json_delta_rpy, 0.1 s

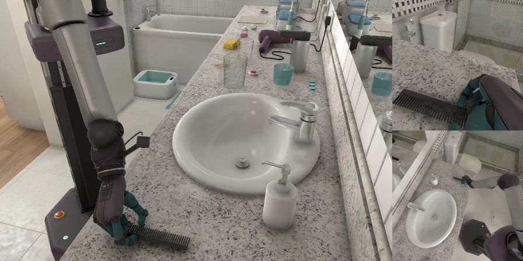R 729 -30 860, 34 34 -88, 70 -72 0, 18, tips 17 20 107, 18 63 108, 7 44 67, -10 41 59, -21 41 53. Camera 1200 -149 1425, -74 41 -54, 49 87 -1

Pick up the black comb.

{"arm": {"position": {"x": -0.4, "y": -0.8, "z": 0.4}, "rotation": {"roll": 0.2, "pitch": -0.1, "yaw": -0.1}, "grip": 0.17, "ring": {"ring_x": 0.1, "ring_y": 0.2, "ring_z": 1.4}, "little": {"little_x": -0.3, "little_y": -0.2, "little_z": 1.4}}}
